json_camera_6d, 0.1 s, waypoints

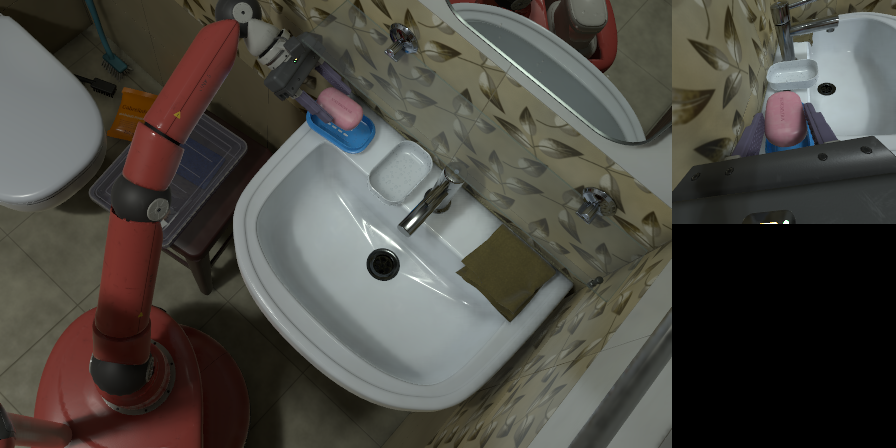R -3 -215 1255, 71 59 37, -50 80 -32, 55. Camera 2046, 10 -32 -94
{"arm": {"position": [-0.003, -0.215, 1.255], "rotation": [0.493, -0.042, -0.869, -0.500, 0.804, -0.322], "gripper": 0.055}}

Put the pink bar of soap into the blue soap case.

{"arm": {"position": [0.005, -0.207, 1.277], "rotation": [0.561, 0.021, -0.828, -0.504, 0.802, -0.321], "gripper": 0.051}}
